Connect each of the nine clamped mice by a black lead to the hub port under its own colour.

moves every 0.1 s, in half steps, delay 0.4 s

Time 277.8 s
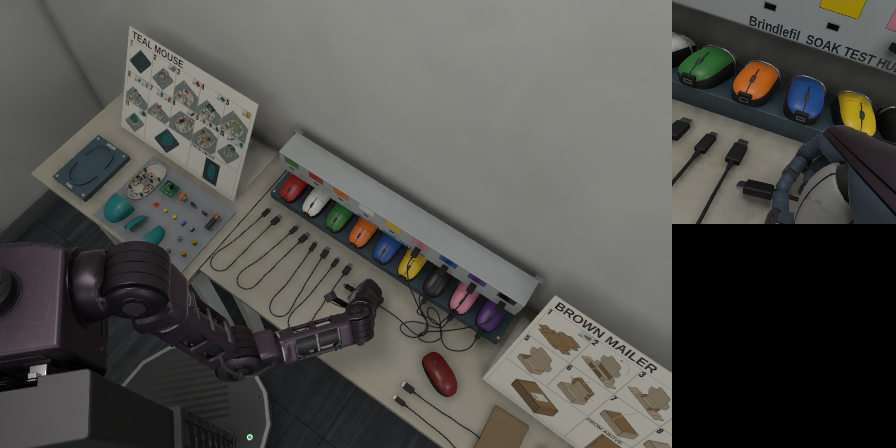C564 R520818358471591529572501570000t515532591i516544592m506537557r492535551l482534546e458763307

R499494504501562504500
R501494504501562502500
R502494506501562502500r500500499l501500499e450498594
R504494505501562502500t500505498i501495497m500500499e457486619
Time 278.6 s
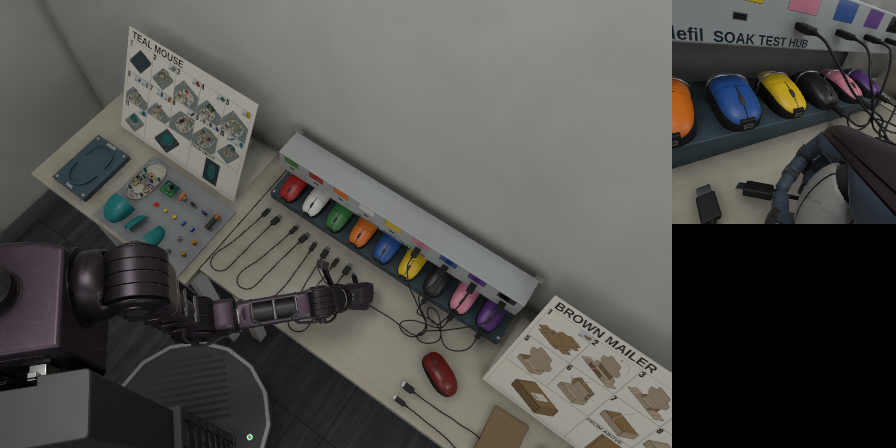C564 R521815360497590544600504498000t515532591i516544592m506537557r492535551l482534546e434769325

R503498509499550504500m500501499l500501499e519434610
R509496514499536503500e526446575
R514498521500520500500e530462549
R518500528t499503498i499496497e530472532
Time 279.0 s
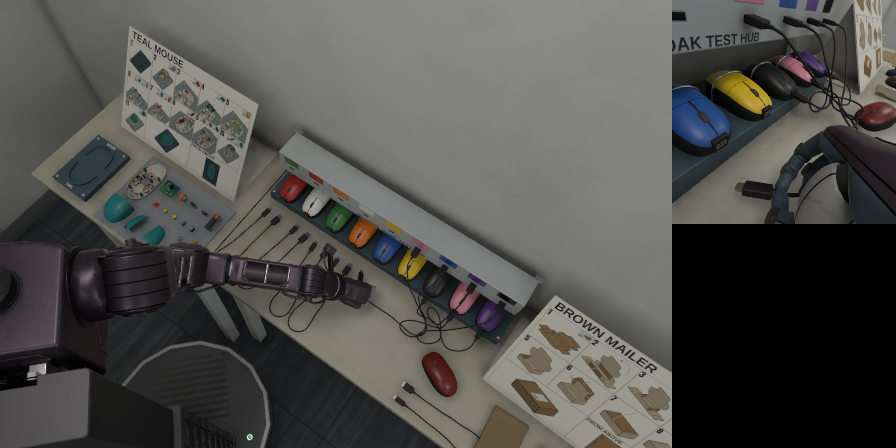C564 R523815361513590542591506459000t515533591i517544592m506537555r492535549l482534545e429761352

R517502524i499496498m500499501r500499501l501499501e525484517
Rm500499502r500499502e517492507
Ri501496498l500499502
hold
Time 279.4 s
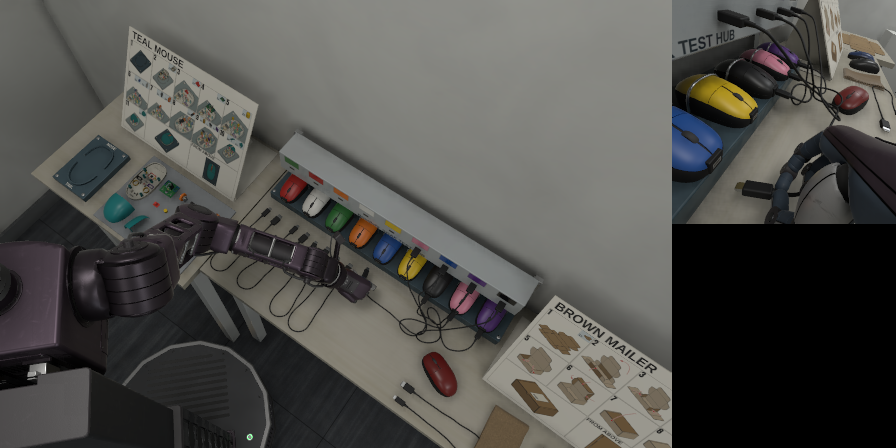C564 R525815364521590538580507440000t516533591i517544592m506538554r492536548l482535544e433751368

Rm500500501r500500501l500500501
hold
hold
hold
R499498498
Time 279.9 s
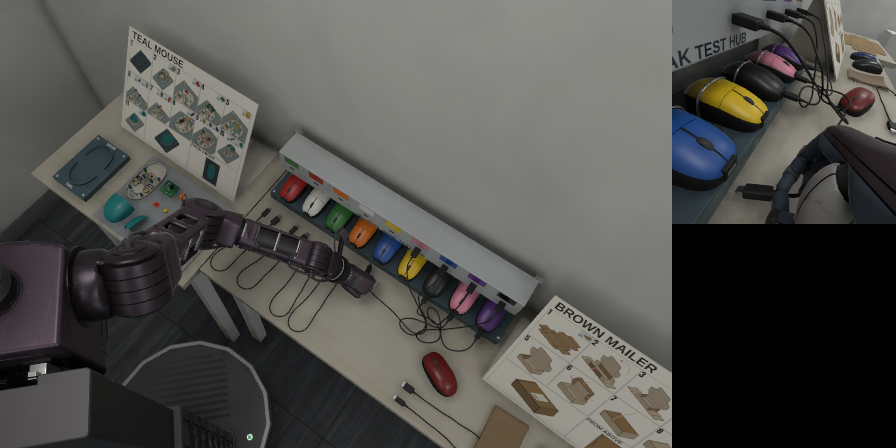C564 R526815366521590538580507440000t515532591i516544592m506537556r492535550l482534546e436749370

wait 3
R497500497502506495500
R497500497505512490500
R494500496507520483500
R494498496509524478500
R495498498509524478500
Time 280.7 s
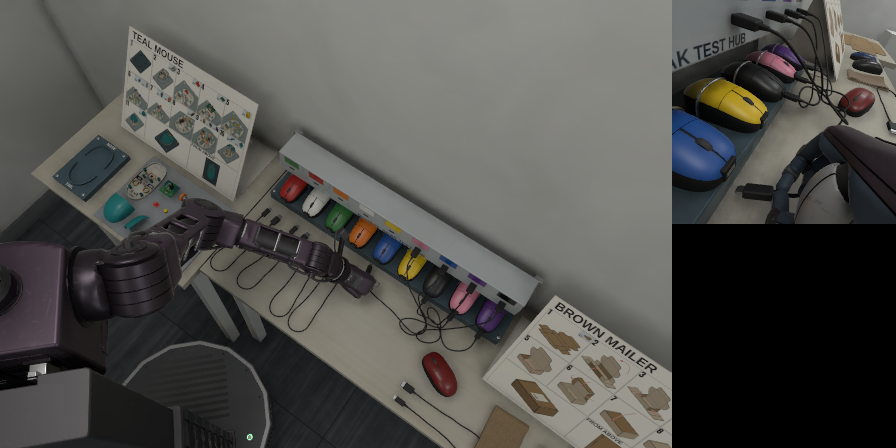C564 R527815366521590538580507440000t515532591i516544592m506537557r492535551l482534546e436749370

R497498499510522480500
R501500502507516485500
R504500505
R504500505501504496500
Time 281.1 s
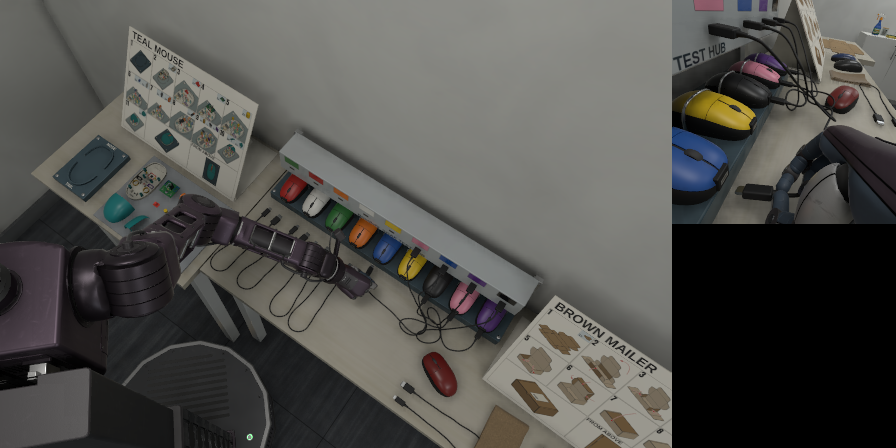C564 R527815366536585539572501431000t515532591i516544592m506537557r492535551l482534546e434748372

hold
hold
hold
R504496499499488492500
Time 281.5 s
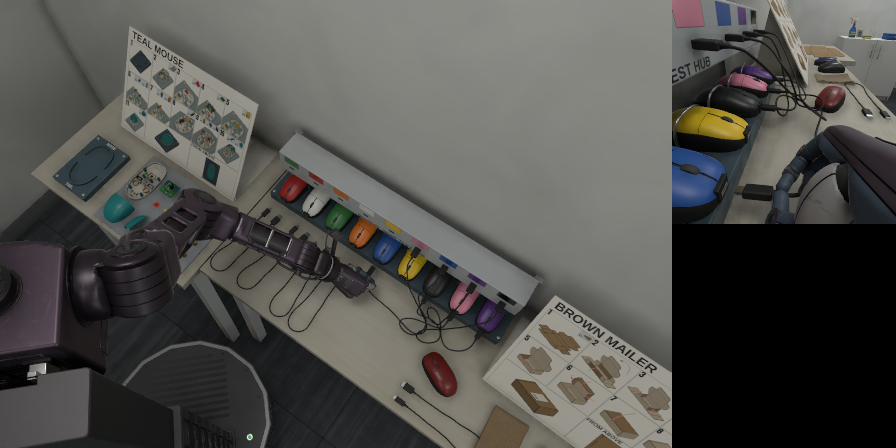C564 R527815366546580539566498424000t515532591i516544592m506537557r492535551l482534546e434746373

R508496497498476484500
R509498495499468485500
R508500497504470492500
R506502500503478497500t500504498
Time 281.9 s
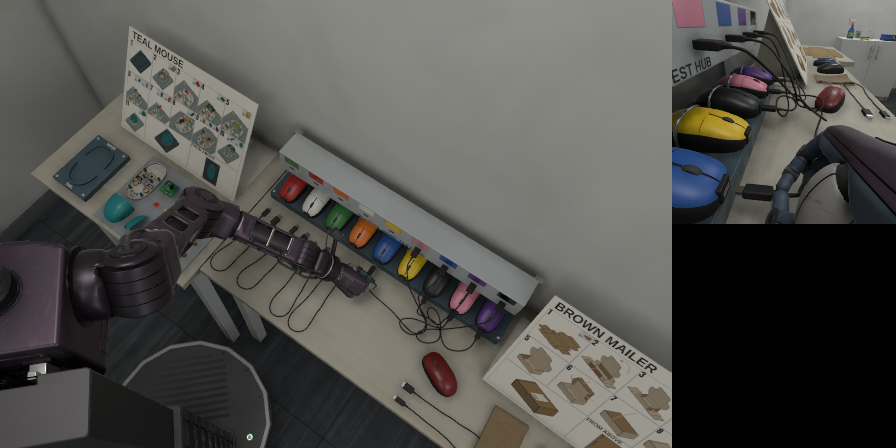C564 R528815366547579538565498424000t515532591i516544592m506537557r492535551l482534546e435745374

R503502503
R502500506r500500499
R502498506
R501498504r499500500
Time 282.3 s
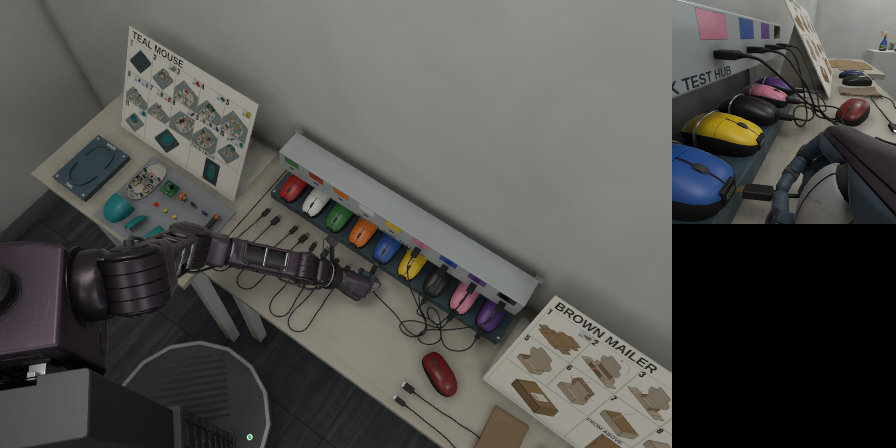C564 R530814366545576547578492437000t515532591i516544592m506537557r492535551l482534546e430756361

R501500502r500500501
R501502502
hold
R498500501500506500500
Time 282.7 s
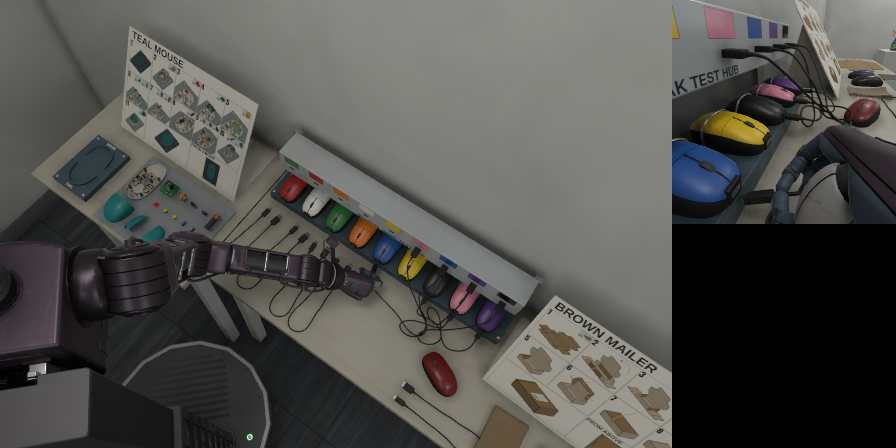C564 R530815367544575548579492440000t515532591i516544592m506537557r492535550l482534546e430759357

R496500501500510500500
R493498505498518501500
R493496505496522501500
R492496507495526504500
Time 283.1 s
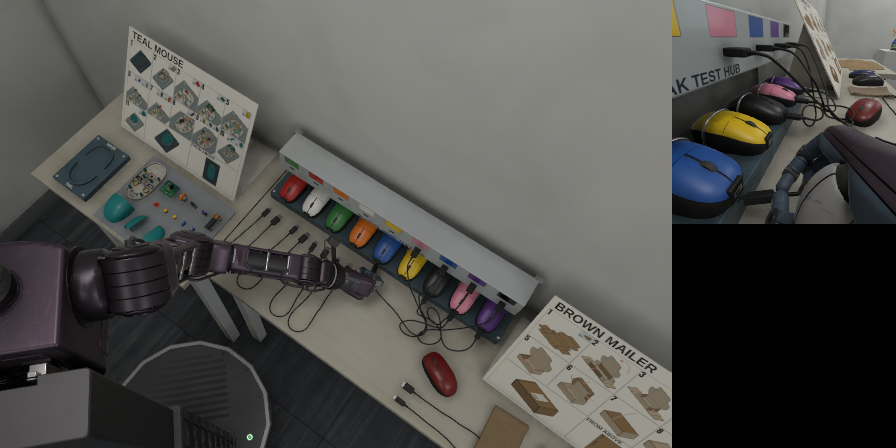C564 R531815368544575548579492439000t515532591i516544592m506537557r492535551l482534546e431759357

R489496506495524504500
R491496505497518503500
R494498502498508501500
hold
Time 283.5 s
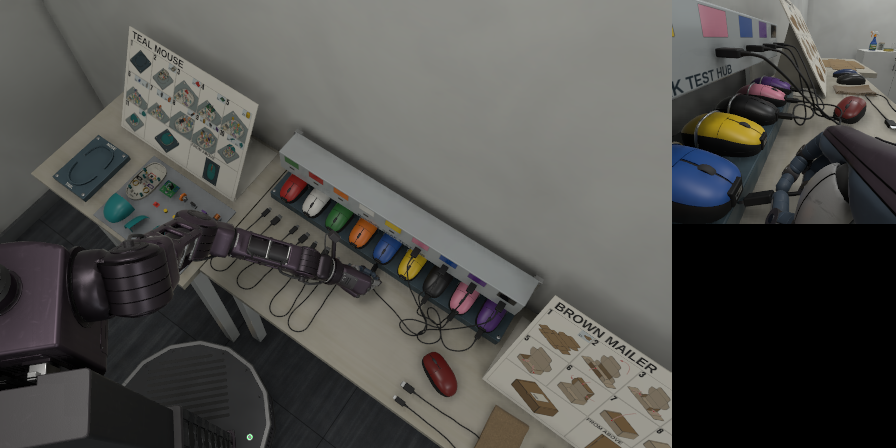C564 R530815368549576542572492431000t515532591i516544592m506537557r492535551l482534546e432753366

hold
hold
R495498493497500497500
R490498489495500493500
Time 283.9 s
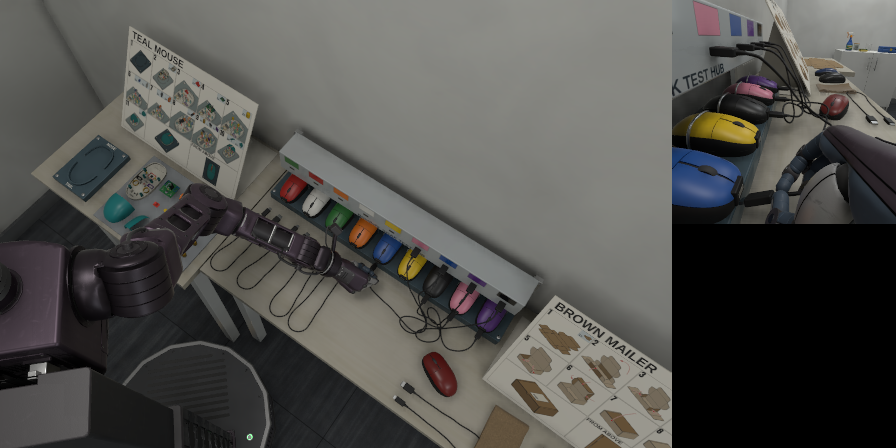C564 R529815369552578536565491424000t515532591i516544592m506537557r492535551l482534546e437744375

R488498485495500491500
R490498489495500491500
hold
R497500497
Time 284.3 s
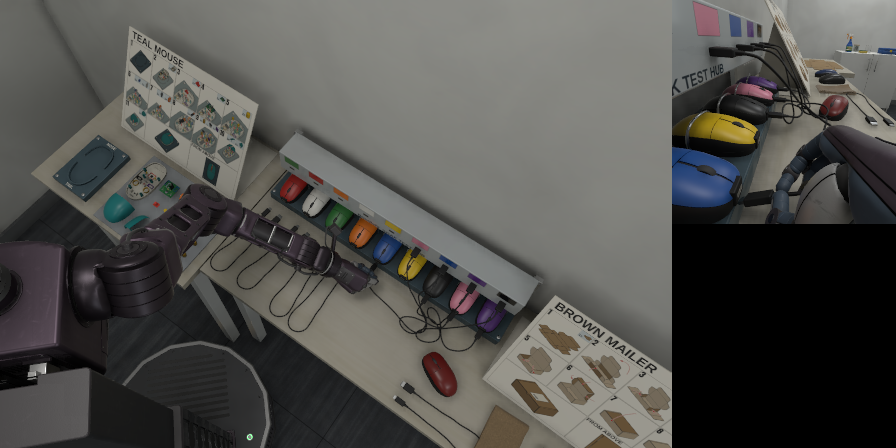C564 R529815368553578535565490424000t515532591i516544592m506537557r492535551l482534546e437744375

R497500499
hold
hold
hold
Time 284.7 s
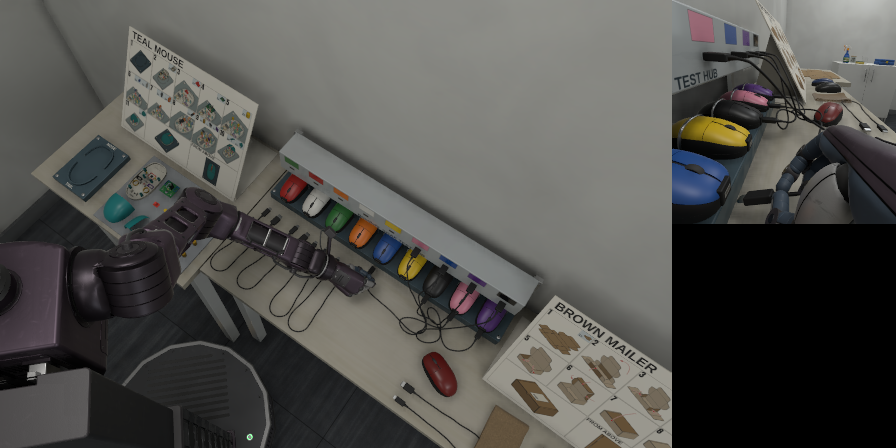C564 R528814366556576533564485425000t515532591i516544592m506537557r492535551l482534546e434746374

R506498498521488476500
R509500497542476456500
R506506494541468460500
R502504495525470481500
R504502501509478495500
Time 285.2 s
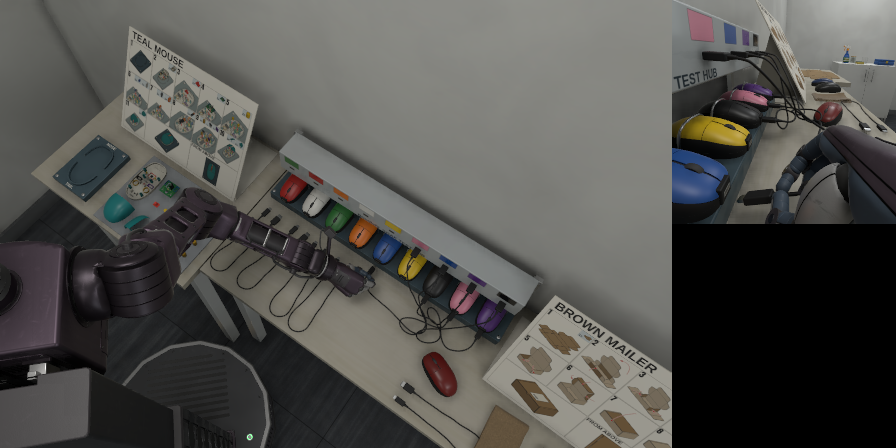C564 R528814366557576533564485425000t515532591i516544592m506537557r492535551l482534546e434746374

R503502503
R502500506
R501498504
R501498504
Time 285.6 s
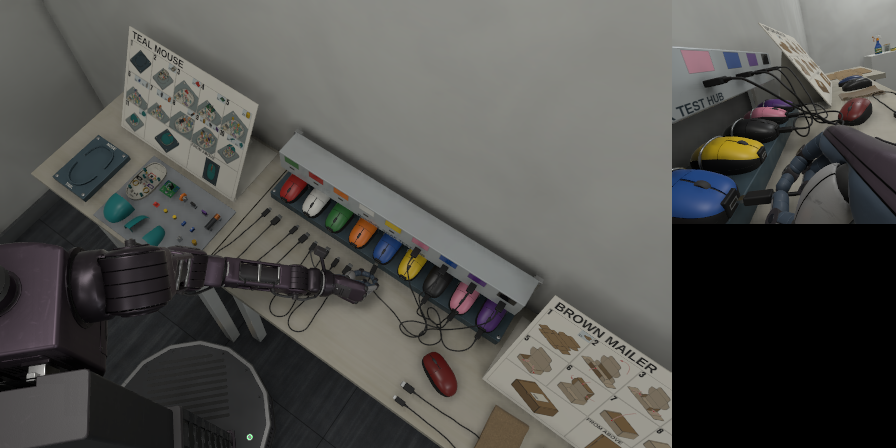C564 R530814366562553558574486434000t515532591i516544592m506537557r492535551l482534546e428762350

R501500504
R501502504
R501502504
R499502504500504500500
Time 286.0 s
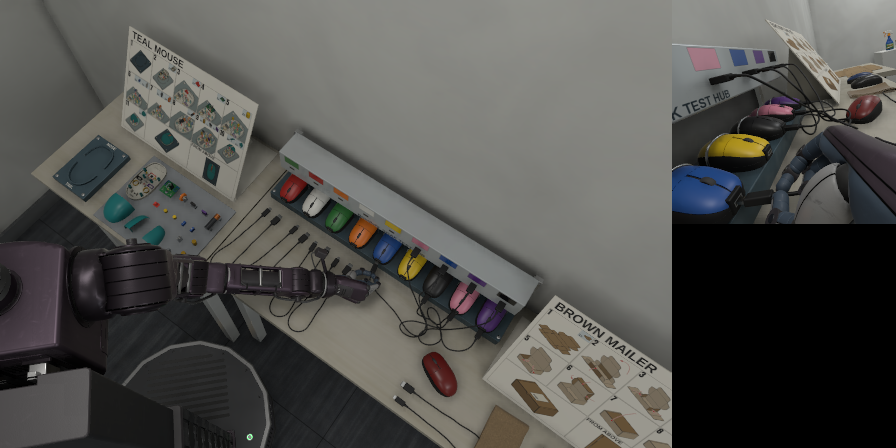C564 R531814367560553559576486436000t515532591i516544592m506537557r492535551l482534546e429764347

R498500505500510500500
R496498506498518501500i501495497r500500499l500500499
R494496508496522501500t501505498m500500499
R493496509494524502500m500500498r500501498
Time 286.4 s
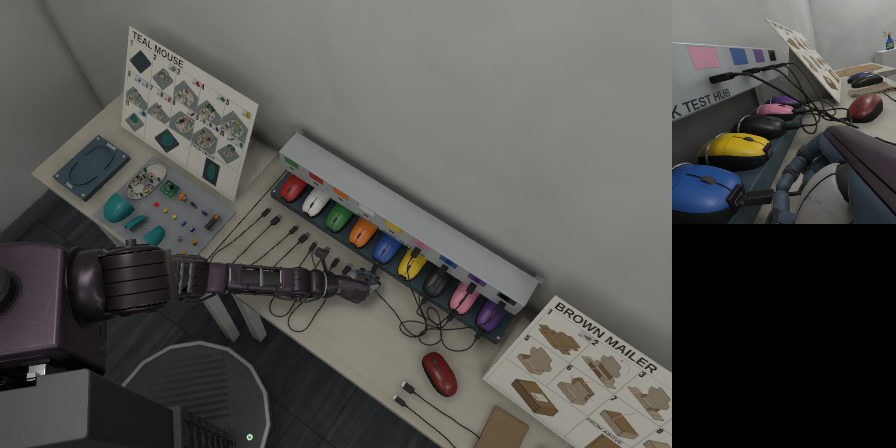C564 R531815368560553560576486436000t515532591i516544592m506537557r492535551l482534546e429764347

R493496509497524503500l500501499
R494498506497516503500
R498498505
Rm500501499
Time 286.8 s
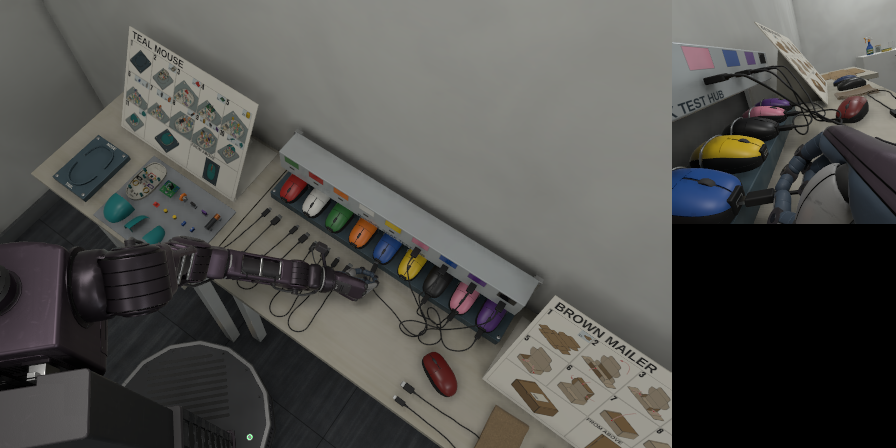C564 R530815368566554552568486428000t514534590i517541591m506537556r492535550l482534545e430760355

Rr499500499
hold
R496500501499500498500i500496498
R494498494495500493500
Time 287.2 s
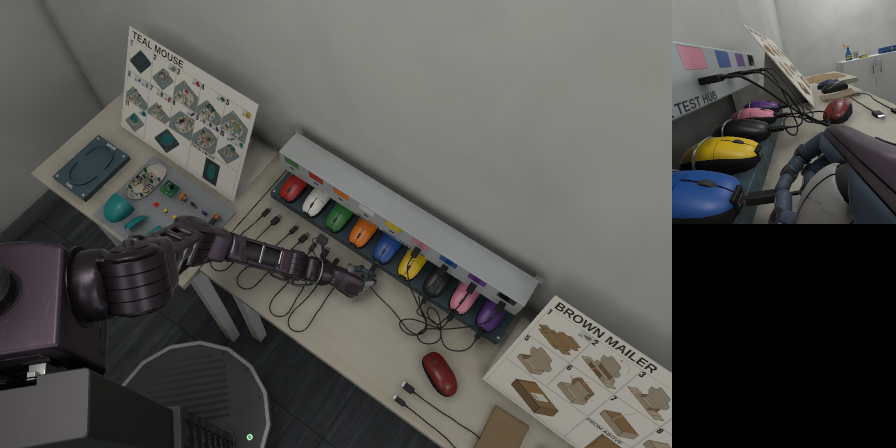C564 R530814369569556545562485423000t513534590i517541591m506537555r492536549l482535544e431755363

R490500491495500491500t502504498
R490498489495500491500t502503499i500498499m500500501
R490498491495502493500i501497498m500499501r500500501l501499500
Rt502504498
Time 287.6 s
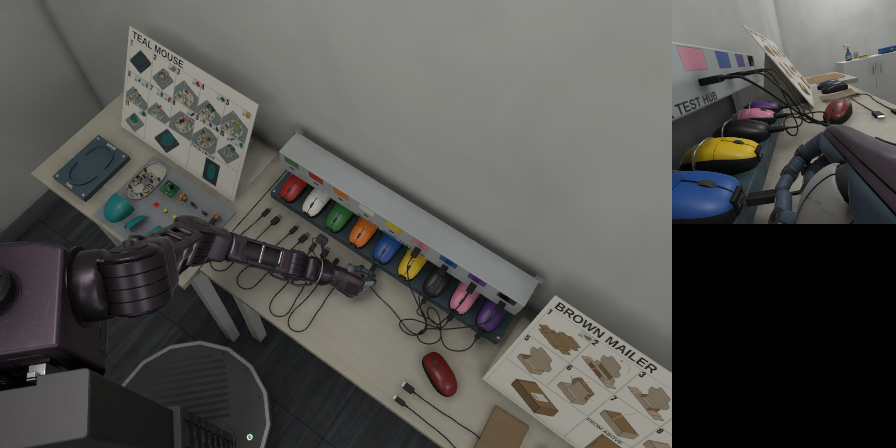C564 R529814369570556545562485423000t513534590i517541591m506538554r491536548l482535544e431755363

Rt502505498
Rr500500499
Rl500501499
R499498498501498502500
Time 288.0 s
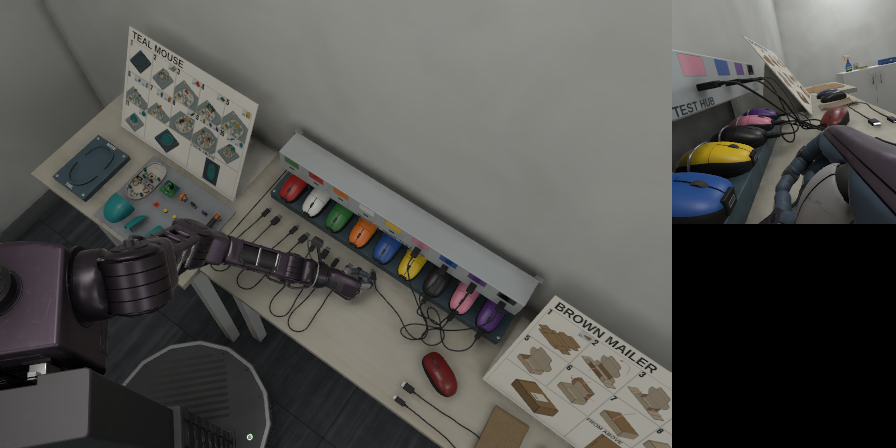C564 R528814367573554543561479423000t514534590i517542591m506537555r491535549l482534544e430756362

R499498496496494508500t501501499i499499499m500500501r500500501l500500501
R498498494491488516500t501496500i499505500m499500505r500500503l500500503
R500496494483480525500t500492500i498510501m499499506r501497505l500499503
R501496491478474535500t501493500i499510501m500500506r500499506
R501494491475470538500r500499504l500500502
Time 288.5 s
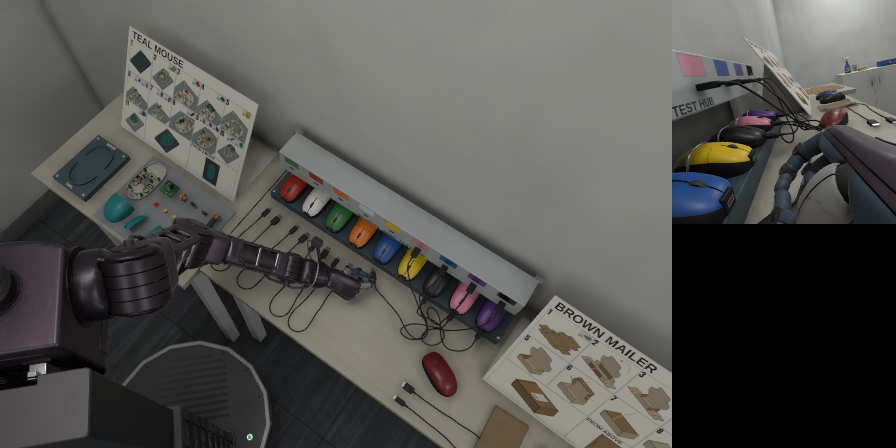C564 R528814367573554543561479423000t514534590i518542591m506537555r491535548l482535544e430756362

R499494490474470541500t500499500i499502500r500500503l501499503
R499494492475468543500m500500501r500500501l500500501e515518471
R502496493476468540500l501499502e529512479
R506500494474464535500
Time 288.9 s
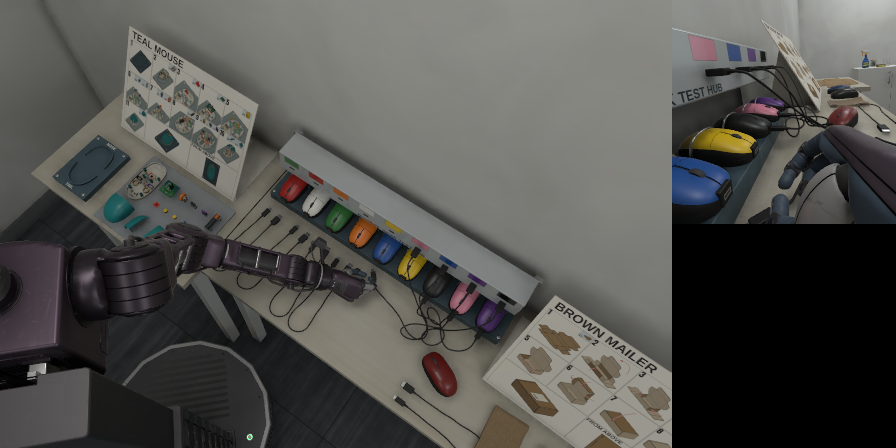C564 R528814366559568545572482433002t514528590i516550592m505536561r492533553l482534547e427757360

R510502492473460524500l500500501
R514506493472454516500l500500501
R517508494472452510500
R518510496475454507500
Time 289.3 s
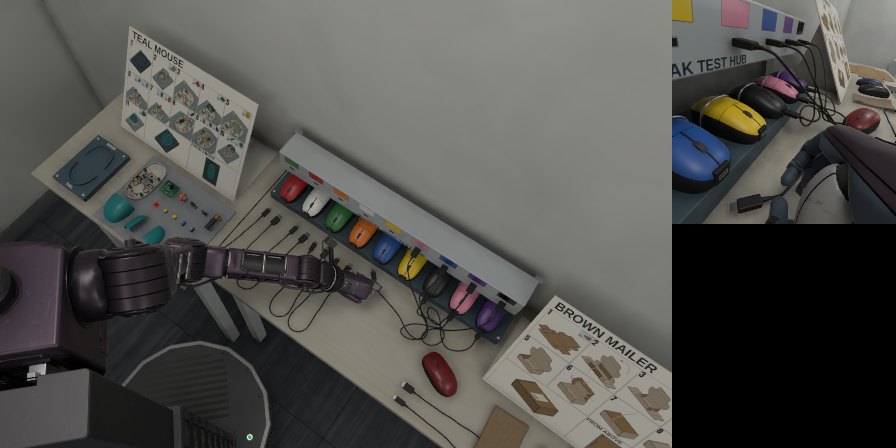C564 R527814364529586541587494451005t514527590i515552592m506536562r492534555l482533549e429760354

R516508497479460505500e545512446
R511506496484470503500
R508502497490480501500
hold
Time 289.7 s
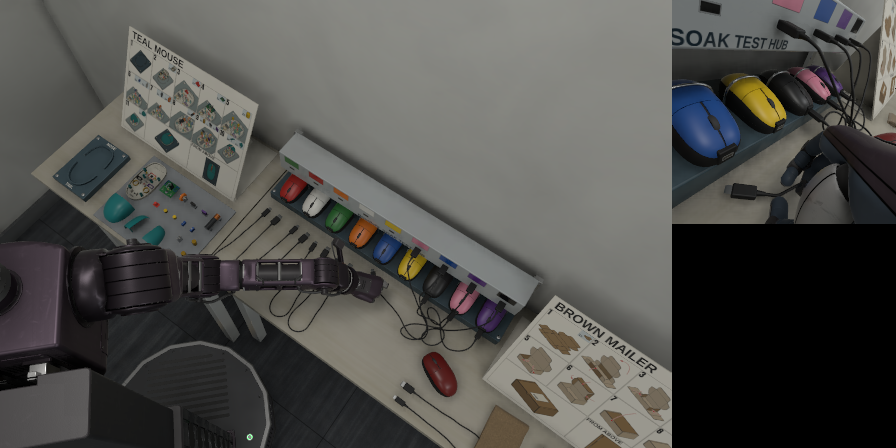C564 R529816362508595529597499478005t514527590i515552592m505536563r492534555l482533550e437764346

R500500500
R498500501500500500500
hold
hold
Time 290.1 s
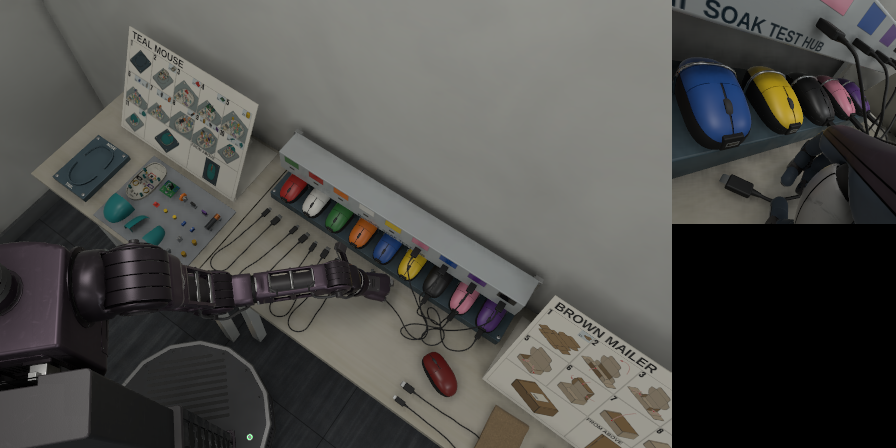C564 R532817361500598518600500499005t514527590i515552592m505536563r492534555l482533550e443765338

hold
hold
R498498501
R499498503
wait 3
R500506511500498500500
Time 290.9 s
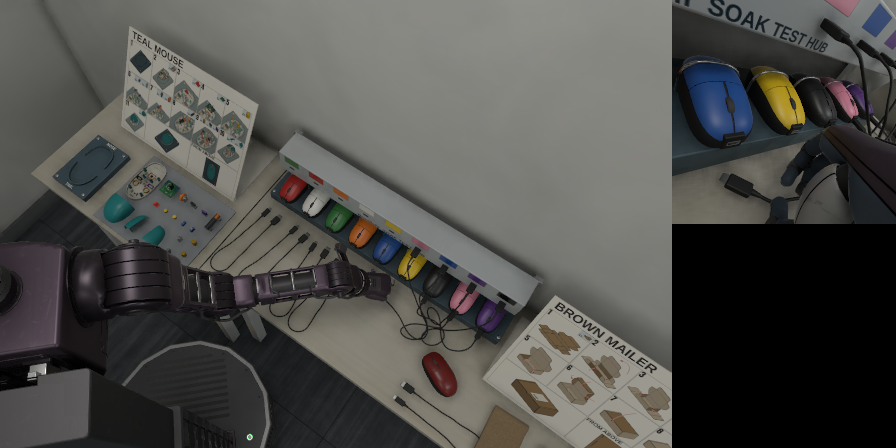C564 R532817362500598518600500500005t514527590i515552592m505536563r492534555l482533550e444765337

R498514520
R499522522500496500500
R498526513
R499526504
R498522501
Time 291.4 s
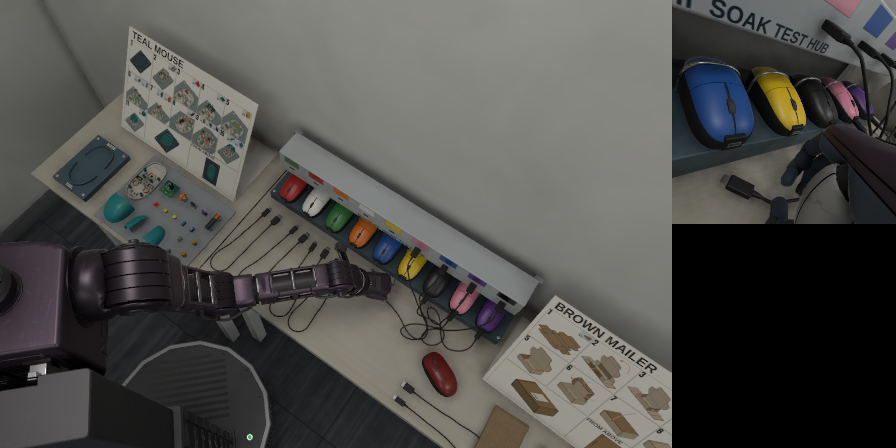C564 R532817362500598518600500501005t514527590i515552592m505536563r492534555l482533550e444765338

hold
R497506499
hold
hold
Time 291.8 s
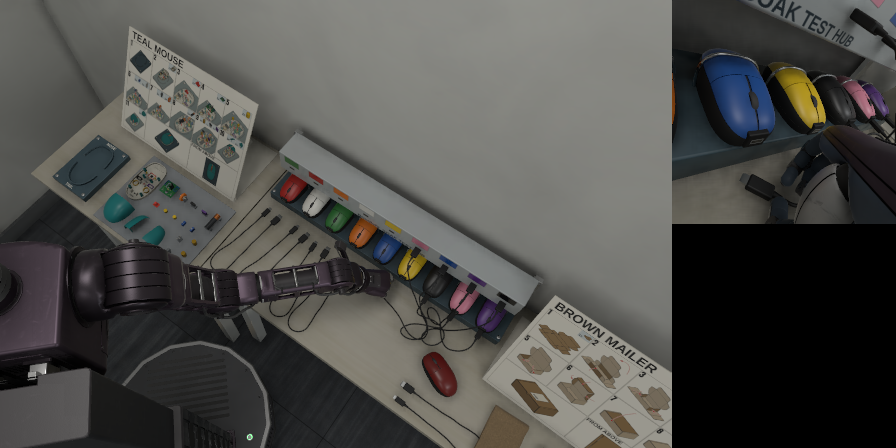C564 R532822365499598517600500502005t514527590i515552592m505536563r492534555l482533550e446765338

Rt500504500i500495500
hold
hold
Rt500503500i500495500
hold
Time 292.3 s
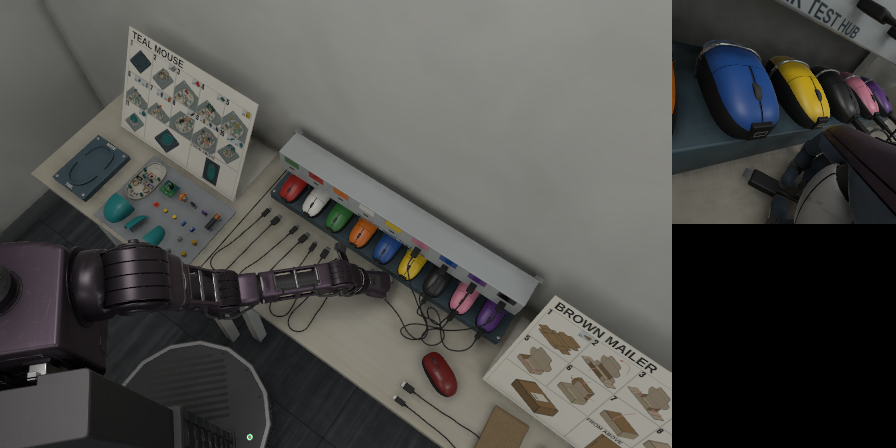C564 R532824365500598518600500502004t514527590i515552592m505536563r492534555l482533550e446765338

Rt500503500i500495500
R498500501t500503500i500496499
Rt500503500i501495499
Rt500504500
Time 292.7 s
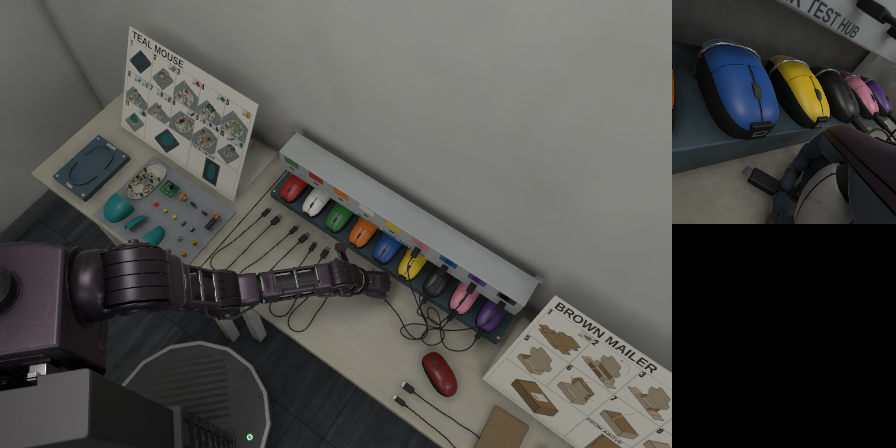C564 R532824365500598518600500502000t514531590i516546592m505536563r492534555l482533550e446765338

Rt500500499i500499499
Rt500504498i500496497m500500499r500500499l500500499
Rt500505497i501495496m500500497r500500497l500500498
R498500501502500499500l501500498
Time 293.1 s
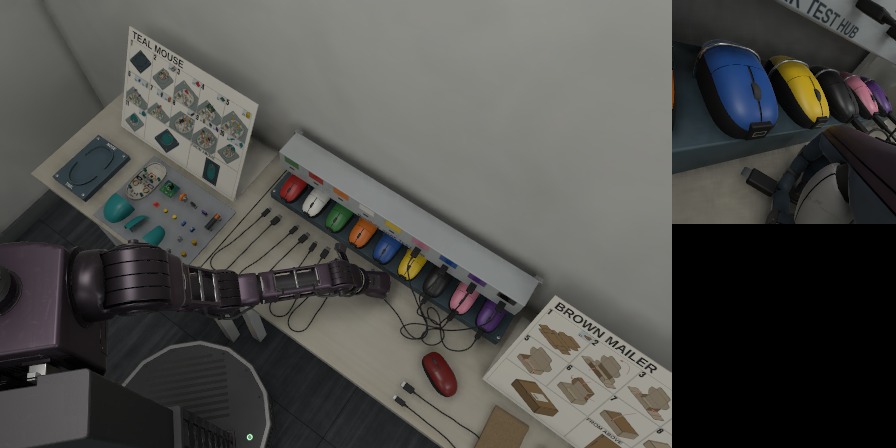C564 R532824365500598518600500502000t515532591i516544592m505536563r492534555l482533550e446765338

R498500501513500500500m500500497l501500498
R498500501526500501500m500500497r500500498l501500498
R499500498536500500500r500500498
R499500498536500500500m500500497r500500498l500500498
R499500498525500500500r500500498l500500498
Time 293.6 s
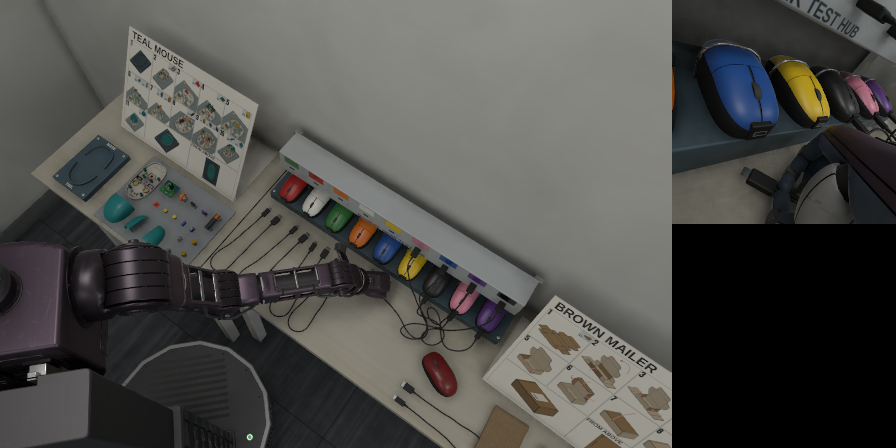C564 R532824365500598518600500502000t515533590i516544592m506536560r492534553l482533548e446765338

Rm500500498
R498500501t500503499i501496498m500501498r500501499l500501499
Rm500501500
Rm500500501
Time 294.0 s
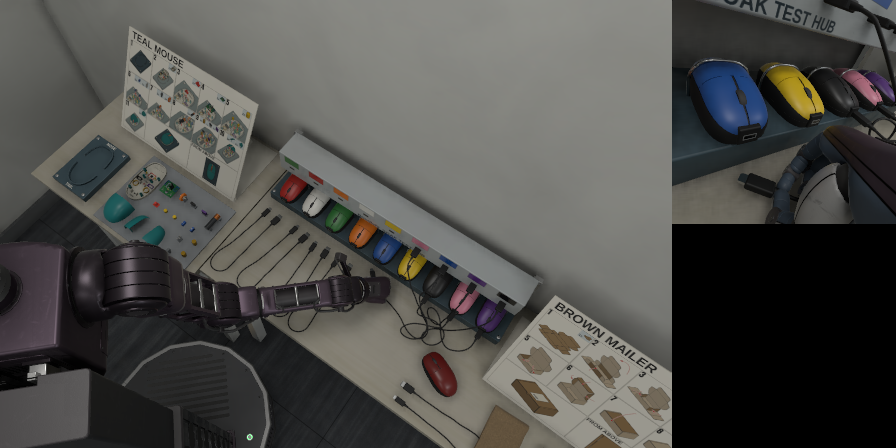C564 R532824366499592538600500502000t515533590i516544591m506537557r492533551l482533546e447766332

Ri500496498r500501501l500500501
R498498501
R496492499m500500501
R495486498500504500500
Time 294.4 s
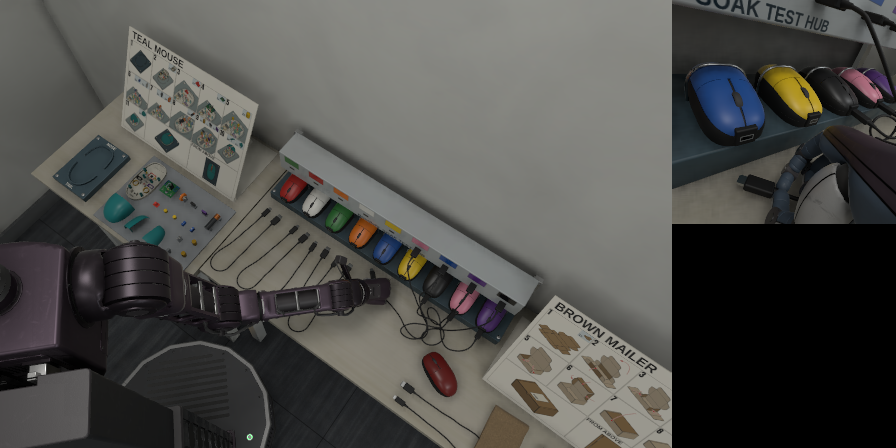C564 R532824366499591541600500502000t515533590i517544592m506537555r492534550l482534545e447766330

R492480496500512500500
R488480496502522499500
R483478495502536499500
R482476496502546499500
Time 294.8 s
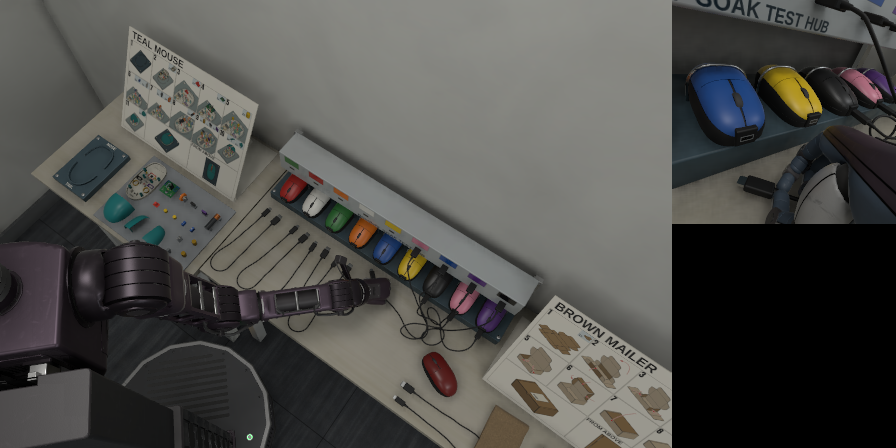C564 R532823365499591541600500502000t515533590i516544592m506537556r492535551l482534546e447766330

R480476498502554499500
R482478502502556499500
R488482508502550499500
R496486512502544499500t500504498
